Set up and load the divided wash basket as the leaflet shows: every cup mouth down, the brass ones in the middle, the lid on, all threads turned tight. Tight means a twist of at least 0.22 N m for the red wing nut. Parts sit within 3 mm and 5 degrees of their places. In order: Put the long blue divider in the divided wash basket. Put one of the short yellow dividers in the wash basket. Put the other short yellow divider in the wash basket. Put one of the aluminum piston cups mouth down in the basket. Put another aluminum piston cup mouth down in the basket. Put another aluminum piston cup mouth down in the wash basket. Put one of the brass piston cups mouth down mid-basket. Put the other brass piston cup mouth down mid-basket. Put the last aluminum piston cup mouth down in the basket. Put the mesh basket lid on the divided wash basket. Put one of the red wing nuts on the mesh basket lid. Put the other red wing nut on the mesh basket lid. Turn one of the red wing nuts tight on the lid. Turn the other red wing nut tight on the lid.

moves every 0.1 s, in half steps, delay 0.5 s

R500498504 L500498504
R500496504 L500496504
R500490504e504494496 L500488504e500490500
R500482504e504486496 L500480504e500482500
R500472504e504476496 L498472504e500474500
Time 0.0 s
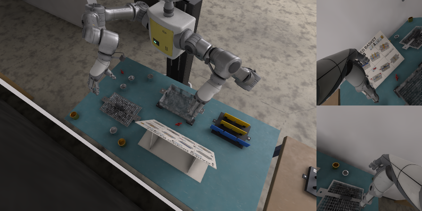C560 R427670378500600500429500429104t509490633i525612635m507613635r489613631e408636474 L543674351500600500571500571104t509510633i525388635m507387635r489387631e618685395

R500466504e504470496 L498466504e500468500
R500458504e504464496 L500458504e500460500
R500452504e506460495 L500452504e500454498
R500448504e508456495 L500446504e498450498
R500450504e506458495 L500450504e498454498
R498452504e504458496 L500452502e500456500
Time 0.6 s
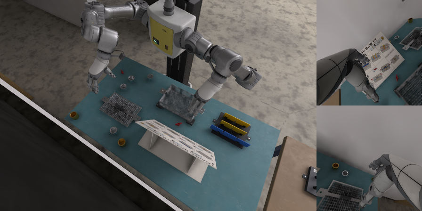C560 R427665378500600500429500429104t509490633i525612635m507613635r489613631e408630474 L543670351500600500571500571104t509510633i525388635m507387635r489387631e618679395

R500452504e504458496 L500452502e500454500
R500454504e504458496 L500454504e500454500
R500456504e504458496 L500454504e500456500
R500456504e504458496 L500454504e500456500
R500454504e504458496 L500454504e500456500
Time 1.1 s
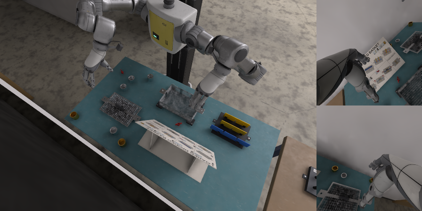C560 R427653378500600500429500429104t509490633i525612635m507613635r489613631e408618474 L543657351500600500571500571104t509510633i525388635m507387635r489387631e618667395

R498452504e504458496 L500454504e500456500
R498452504e506458495 L500452504e500454500
R500456504e506462495 L498456504e500456500
R500460504e504464496 L498458504e500460500
R500458504e504462496 L500456504e500458498
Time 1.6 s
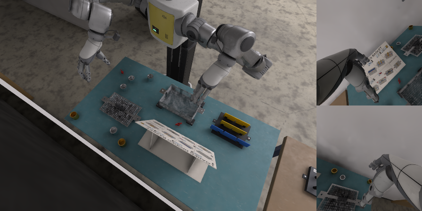C560 R427641378500600500429500429104t509490633i525612635m507613635r489613631e408606475 L543645351500600500571500571104t509510633i525388635m507387635r489387631e618655395

R500458504e504462496 L500458504e500460500
R500456504e504462496 L500456504e500458500
R500456504e504460496 L500454504e500456500
R500454504e504458496 L500454504e500456500
R500452504e506458495 L500454504e500456500
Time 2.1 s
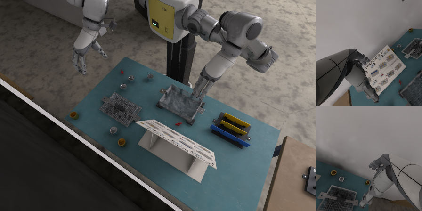C560 R427629378500600500429500429104t509490633i525612635m507613635r489613631e408594475 L543633351500600500571500571104t509510633i525388635m507387635r489387631e618643395

R500456504e504460496 L500456504e500458500
R500456504e504460496 L500456504e500456500
R498454504e504460496 L500454504e500454500
R499454506e504460496 L498452504e500454498
R501458506e504462496 L498456504e498458498
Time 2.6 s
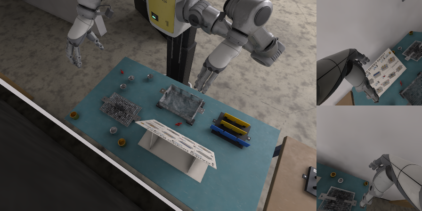C560 R427617378500600500429500429104t509490633i525612635m507613635r489613631e408582475 L543621350500600500571500571104t509510633i525388635m507387635r489387631e618631395

R500458504e506462495 L501456506e500460500
R500460504e506464495 L501460506e500462500
R500466504e503468494 L500466504e500466500
R500474504e499472494 L500474504e502472502
R500484504e502482496 L500482504
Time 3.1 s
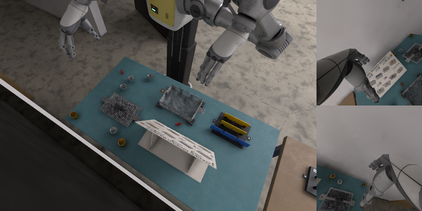C560 R426605378500600500429500429104t509490633i525612635m507613635r489613631e408571475 L543609350500600500571500571104t509510633i525388635m507387635r489387631e618619395

R501492506e504496496
hold
hold
hold
hold
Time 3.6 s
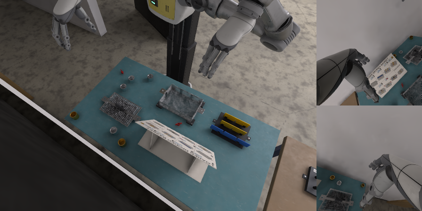C560 R427597378500600500429500429104t509490633i525612635m507613635r489613631e408562474 L543601351500600500571500571104t509510633i525388635m507387635r489387631e618612395

B500500502
B500501509
B500502519
B501503529
B501504539
B501506548
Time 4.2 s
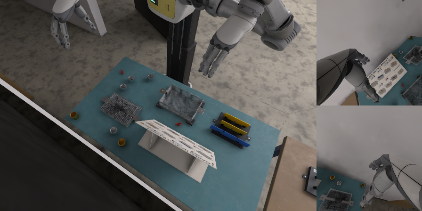C560 R427596378500600500429500429104t509490633i525612635m507613635r489613631e408562474 L543601350500600500571500571104t509510633i525388635m507387635r489387631e618612395

B501507556
B501507563
B501507570
B501508574
B501508577
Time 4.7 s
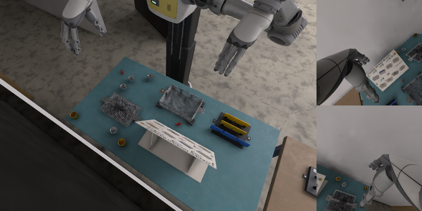C560 R443597367500600500437500422104t509490633i525612635m507613635r489613631e416562459 L561601352500600500563500578104t509510633i525388635m507387635r489387631e634612407

B501509579
R498498504 B501509580
B501509578
B501508575
B501508572
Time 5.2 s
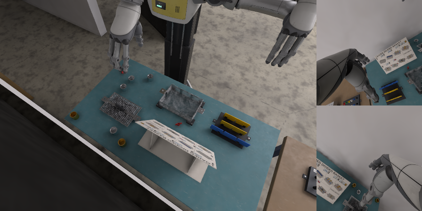C560 R486596350500600500459500409104t509490633i525612635m507613635r489613631e437562430 L605601365500600500541500591104t509510633i525388635m507387635r489387631e662612437

B501507567
B501506560
B501506552
B501505543
B501504534
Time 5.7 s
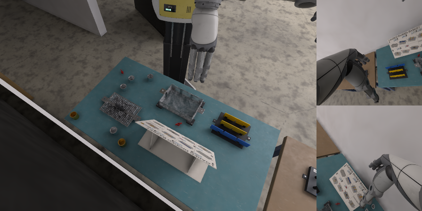C560 R540597343500600500487500401104t509490633i525612635m507613635r489613631e469562407 L649601393500600500513500599104t509510633i525388635m507387635r489387631e682612478

B500502524
B500501513
hold
hold
hold
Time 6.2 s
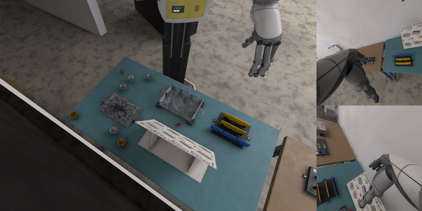C560 R577596348500600500508500400104t509490633i525612635m507613635r489613631e492562397 L674601419500600500492500600104t509510633i525388635m507387635r489387631e689611506

hold
hold
hold
hold
hold
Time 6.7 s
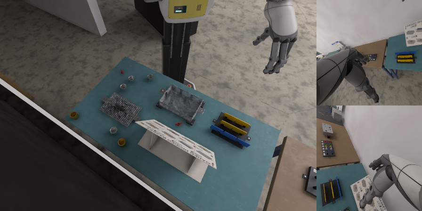C560 R582596350500600500511500401104t509490633i525612635m507613635r489613631e495562396 L676600424500600500489500599104t509510633i525388635m507387635r489387631e689611510

hold
hold
Lm500501500
Li498500500m499513501r500507501
Li495500500m498546486r499535497
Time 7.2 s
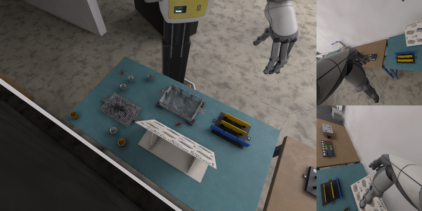C560 R583596350500600500511500401104t509490633i525612635m507613635r489613631e495562396 L677601424500600500489500599104t509510633i525388635m507387635r489387631e689611510

Li493500500m499557464r499565471
Li494500500m501545452r500556448
Lm501519465r500529447
Lr501506474
Lm501502493r501501493
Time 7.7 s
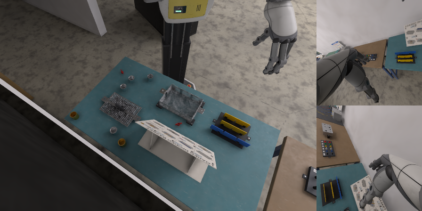C560 R582596350500600500511500401104t509490633i525612635m507613635r489613631e495562396 L677601424500600500489500599102t509510633i524387635m506397636r489392632e689611510

Lm501500495r501500496
hold
L498500500m500500498
L499506494498500502500
L502516484499500506500e501516488
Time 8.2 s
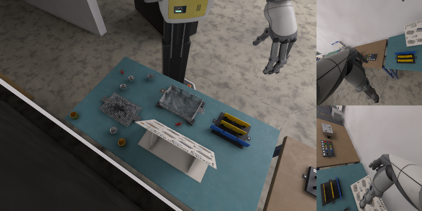C560 R582596350500600500511500401104t509490633i525612635m507613635r489613631e495562396 L677601424500600500489500599074t509510633i517388634m506453585r489457575e689611510

L505528471499502508500e500520484
L508538459497502510500e500528478
L506550447495502513500e499534474
L503562437494502515500e497544468
L498574426494504515500e494552462
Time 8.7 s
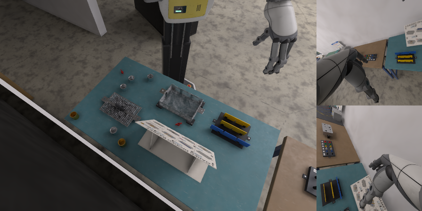C560 R582596350500600500511500401104t509490633i525612635m507613635r489613631e495562396 L677602422498600500489500599074t509510633i517388634m507453580r490457571e689613509

L489584415494506515500e491556453
L480596406496506515500e490554445
L467604399496508515500e485556437
L452612392495510511500e480558430
L436616388493512507500e474558422
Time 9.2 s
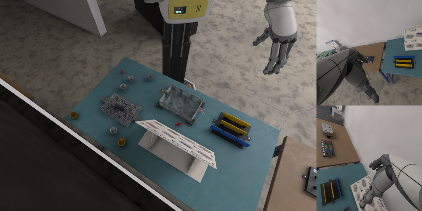C560 R582596350500600500511500401104t509490633i525612635m507613635r489613631e495562396 L679615408486599498492501600074t509510633i517388634m507453580r490457571e688622501

L420618390492514505500e469554419
L404614394494516503500e465546415
L391612399494518497500e463538413
L381606406493520493500e458532412
L379600418491522491500e455526414
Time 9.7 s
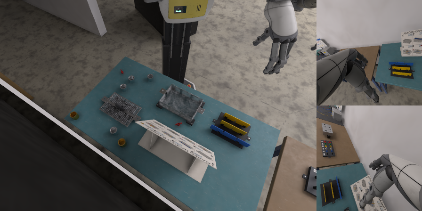C560 R582597350500600500511500401104t509490633i525612635m507613635r489613631e495562396 L670644380474597498500502600074t509510633i517388634m507453580r490457571e684636483

L378590429491524489500e453520419
L379582440491524487500e451514421
L384572452490524485500e454508426
L395560461488524485500e457502434
L408552470488524485500e458500442
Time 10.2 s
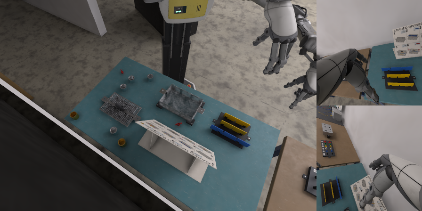C560 R582596350500600500511500401104t509490633i525612635m507613635r489613631e495562396 L643675352474597500518504598074t509510633i517388634m507453580r490457571e674644460

L423542478491520487500e460500450
L436532485493516489500e467498457
L449524489493514491500e475496469
L465516494493510493500e479496474
L480508498496506496500
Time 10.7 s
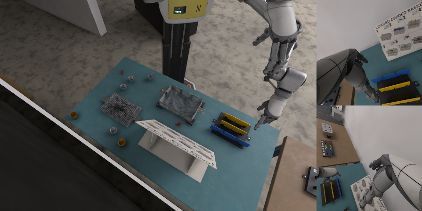C560 R582596350500600500511500401104t509490633i525612635m507613635r489613631e495562396 L614696337487599498541507591074t509510633i517388634m507453580r490457571e663645442

L490500501
hold
hold
hold
hold
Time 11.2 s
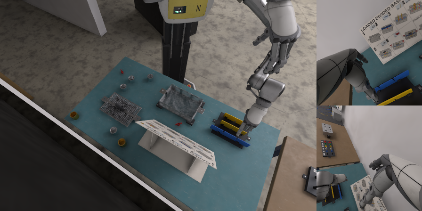C560 R582596350500600500511500401104t509490633i525612635m507613635r489613631e495562396 L601704333496600494553508584074t509510633i517388634m507453580r490457571e657645435

L494496505
hold
hold
L498496502
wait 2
Rm500499500
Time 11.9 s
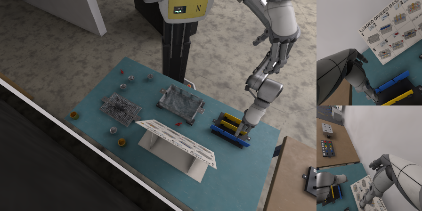C560 R582596350500600500511500401104t509490633i525612635m507613635r489613631e495562396 L601704333495600493554508584074t509510633i517388634m507453580r490457571e657645435

Ri497500500m499484499r500491501
Ri494500500m498457486r499460495
Ri493500499m500442461r500434467
Ri495500499m501456450r500446446
Rm502480463r502475452
Rr501496474
Rm500499495
Rm500500498r500500496
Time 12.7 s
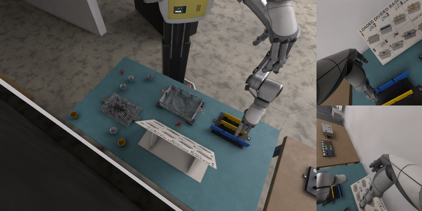C560 R582596350500600500511500401090t509490633i520612635m505579627r488584630e495562396 L601703333495600493554508584074t509510633i517388634m507453580r490457571e657645435

hold
R494502503502500498500
R488512501504502498500
R482524498510504495500
R473536493515504490500 L496498502
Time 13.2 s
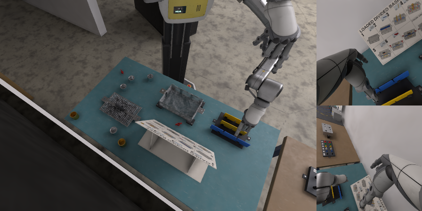C560 R582596350500600500511500401074t509490633i517612634m506547581r489543573e495562396 L601703333495600493554508584074t509510633i517388634m507453580r490457571e657645435

R465548492519506486500e462538480
R457560495524508483500e452544479
R449570497528512481500e441556476
R442580500534514478500e431566477
R434588505538518476500e421576480
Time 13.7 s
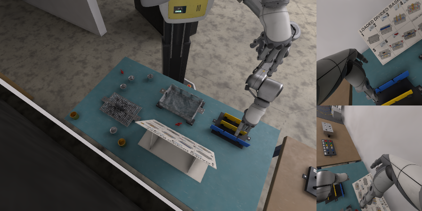C560 R580602349504600507509506401074t509490633i517612634m506547580r489543572e491566393 L601703333495600493554508584074t509510633i517388634m507453580r490457571e657645435

R427596510542522475500e412584487
R419600517547526473500e403588496
R412604525551530472500e400598505
R407604534553534472500e389600518
R402602545558538474500e389598532
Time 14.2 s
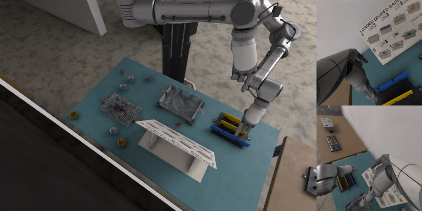C560 R567622349525592532500533406074t509490633i517612634m506547580r489543572e472581388 L601703333495600493554508584074t509510633i517388634m507453580r490457571e657645436

R397600553562544475500e386594546
R394596560564548475500e382588563
R390592566566552477500e383580577
R389584570568556481500e387568590
R389580574569558485500e394556600
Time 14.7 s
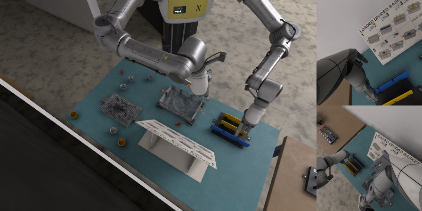C560 R545649358558559556489574433074t509490633i517612634m506547580r489543572e443605392 L601703333495600493554508584074t509510633i517388634m507453580r490457571e657644436

R390574578571560488500e401542609
R390568582573562490500e410526614
R390564584572564494500e418508617
R392560584572564498500e430494614
R394556586572562500500e439474609
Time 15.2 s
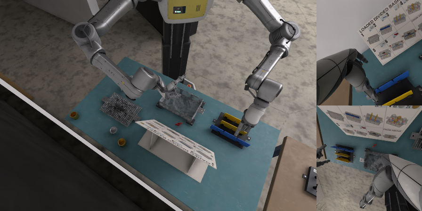C560 R518671375592514538487599495074t509490633i517612634m506547580r489543572e410624415 L600703333495600493554508584074t509510633i517388634m507453580r490457571e657645436

R399552589571562505500e450464602
R403548591569560507500e460450593
R407542592567558509500e470442580
R411538594566556511500e479442569
R419534593562552514500e484438560
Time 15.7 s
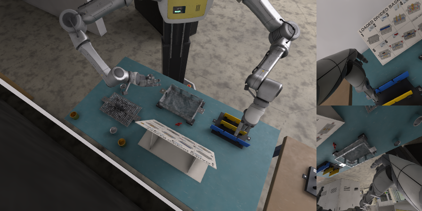C560 R488688394598502482509579561074t509490633i517612634m506547580r489543572e388623447 L600703333495600493554508584074t509510633i517388634m507453580r490457571e657645435

R425528590558548514500
R433522590554544514500
R441516587548540515500
R448512580544536515500
R455506573540532514500
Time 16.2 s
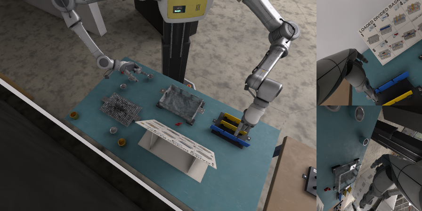C560 R462701418574536444546534582074t509490633i517612634m506547580r489543572e380606469 L600703333495600493554508584074t509510633i517388634m507453580r490457571e657644435

R463504566534526513500
R470502558527522511500
R477500545523518510500
R485498532517512506500
R492498521510506503500
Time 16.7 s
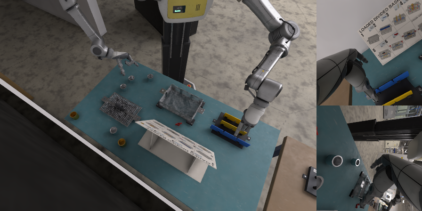C560 R445707440545570445573507568074t509490633i517612634m506547580r489543572e381590476 L600703333495600493554508584074t509510633i517388634m507453580r490457571e657645435

R497498510
hold
hold
hold
R502498504
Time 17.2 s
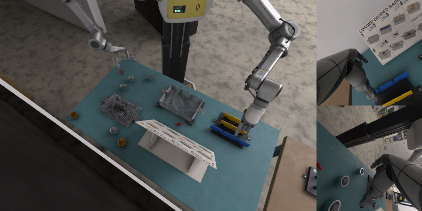C560 R438708451533583454582500558074t509490633i517612634m506547580r489543572e382584476 L600703333495600493554508584074t509510633i517388634m507453580r490457571e657645435

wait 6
L502500502t501496500i500506501
L502504502t501493501i499510501
L502508504t501491501i499511501
L502510504t502490500i500510500
L502512504t502489500i501510500
L502514502t501490500i500511500
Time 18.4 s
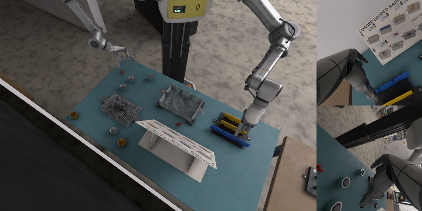C560 R438708451533583454582500558074t509490633i517612634m506547580r489543572e382583476 L600703333495600493554508584071t509509633i517390635m507453580r490457571e657645435

L502516502t502491500i500511500
L504518504t502490500i500511500
L506520503t502490500i500511500
L504524504t502490500i500510500
L504526504t501492500i500510500
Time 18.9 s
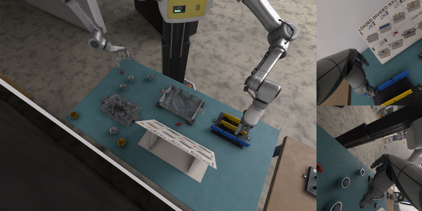C560 R438708451533583454582500558074t509490633i517612634m506547580r489543572e382583476 L600707333495600493554508584047t511493634i517408635m507453580r490457571e656646435

L504526502t501493500i500511500
L504526502t501492500i500505500
L504526504500500498500t502491500i500504500
L504524504t500498500i500505499
L502524502t500488497i502517495m500500498r500499498
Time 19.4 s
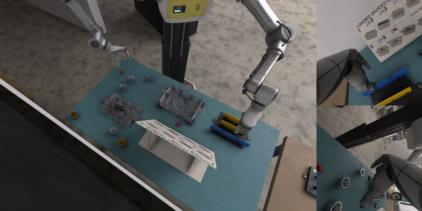C560 R438708451533583454582500558074t509490633i517612634m506547580r489543572e382583476 L601713333495600493554508584023t514478634i516425636m507453580r490457571e654649436

L502522502t500499500i500501500m500499500r500499500
L502518502i500497501m500500501
L500516502t500492498i501503499m500500499r500500499
L500516502t500500501i499496501m500500501r500501500
L500514502t500501501
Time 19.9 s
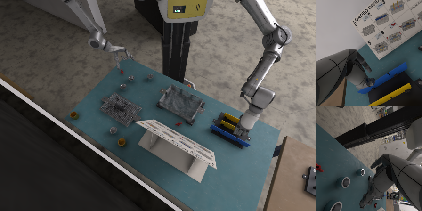C560 R438708451533583454582500558074t509490633i517612634m506547580r489543572e382583476 L602721333496600493554508584007t515468634i517437634m507453580r490457571e652652436

L500512502m500500501
L502510502
L502508500
L502504502
L500502502
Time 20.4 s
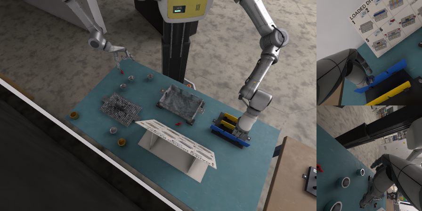C560 R438708451533583454582500558074t509490633i517612634m506547580r489543572e382583476 L602726333496600493554508584005t516465634i517435635m507453580r490457571e650655436

hold
hold
hold
hold
hold
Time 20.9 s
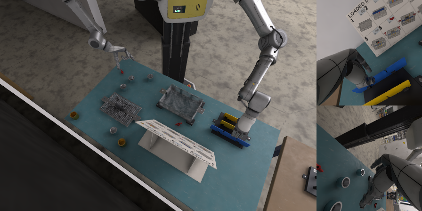C560 R438708451533583454582500558074t509490633i517612634m506547580r489543572e382583476 L602728333496600493554508584008t516466634i517433636m507453580r490457571e649656435

L506498501
hold
hold
hold
L502498504
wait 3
